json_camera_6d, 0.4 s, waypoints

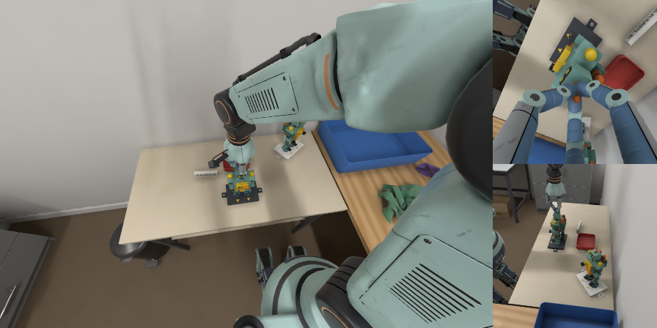R -19 11 553, 0 53 85, -22 -83 52, 0, tips 0 -6 146, 7 5 146, -8 5 146. Base. Camera 705, 0 -53 -85
{"arm": {"position": [-0.019, 0.011, 0.553], "rotation": [-0.975, 0.186, -0.118, -0.220, -0.828, 0.516], "gripper": 0.000, "thumb": [0.000, -0.006, 0.146], "index": [0.007, 0.005, 0.146], "middle": [-0.008, 0.005, 0.146]}, "base": [0.000, 0.000, 0.000]}

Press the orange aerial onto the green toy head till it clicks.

{"arm": {"position": [-0.019, 0.016, 0.561], "rotation": [-0.975, 0.186, -0.118, -0.220, -0.827, 0.517], "gripper": 0.000, "thumb": [0.000, 0.005, 0.140], "index": [-0.007, -0.004, 0.137], "middle": [0.007, -0.003, 0.137]}, "base": [0.000, 0.000, 0.000]}
